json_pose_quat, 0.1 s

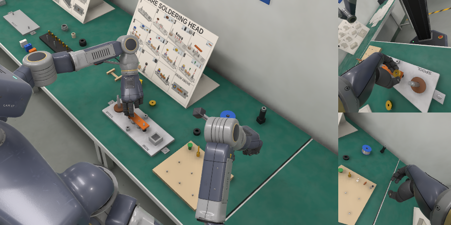R 478 -395 192, 0 0 -100, 97 -26 0, 30, tips 15 24 124, 24 69 125, 6 69 125, -10 40 66, -22 39 59. L 540 53 57, 0 -1 -100, 78 62 -1, 18, tips 14 -29 124, 23 -63 125, 6 -62 124, -10 -43 56, -22 -41 51. Base. Camera -175 -587 1097, 56 37 -74, 54 -84 0
{"right": {"position": [0.478, -0.395, 0.192], "rotation": [0.002, -0.793, -0.609, 0.001], "gripper": 0.030, "thumb": [0.015, 0.024, 0.124], "index": [0.024, 0.069, 0.125], "middle": [0.006, 0.069, 0.125], "ring": [-0.010, 0.040, 0.066], "little": [-0.022, 0.039, 0.059]}, "left": {"position": [0.540, 0.053, 0.057], "rotation": [0.001, 0.435, 0.901, -0.007], "gripper": 0.018, "thumb": [0.014, -0.029, 0.124], "index": [0.023, -0.063, 0.125], "middle": [0.006, -0.062, 0.124], "ring": [-0.010, -0.043, 0.056], "little": [-0.022, -0.041, 0.051]}, "base": [0.000, 0.000, 0.000]}

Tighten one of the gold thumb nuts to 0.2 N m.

{"right": {"thumb": [0.014, 0.024, 0.124], "index": [0.024, 0.070, 0.125], "middle": [0.006, 0.070, 0.125]}, "left": {"position": [0.539, 0.054, 0.057], "rotation": [0.001, 0.434, 0.901, -0.004], "gripper": 0.006, "index": [0.023, -0.064, 0.126]}}
